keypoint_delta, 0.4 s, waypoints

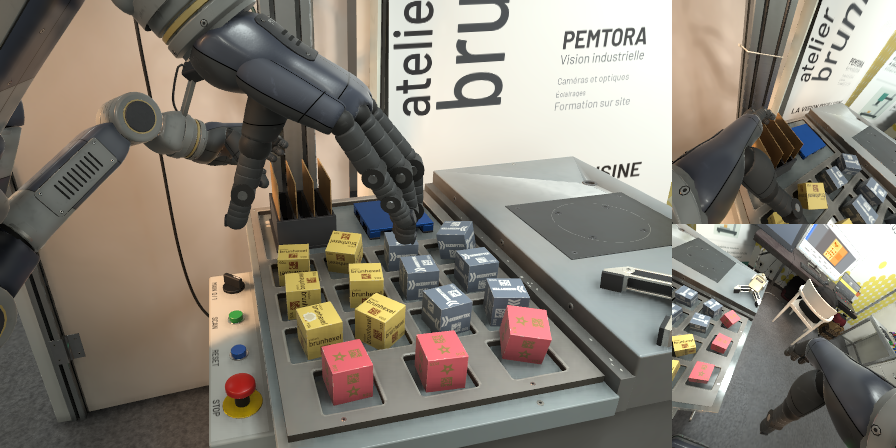R -16 158 335, 0 100 0, 100 0 -4, 96, tips 15 -12 123, 21 106 124, 4 106 125, -13 107 122, -28 104 102. L -95 285 780, 81 58 -6, -7 0 -100, 96, tips 15 36 106, 21 -129 107, 4 -131 108, -13 -131 104, -30 -123 86. Base. Camera 1157, -1 44 90, 100 2 0

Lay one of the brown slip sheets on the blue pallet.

R500500500500500500500500500 L487506499501505506493505506t500500500i500500500m500500500r500500500l500498498 B500500500
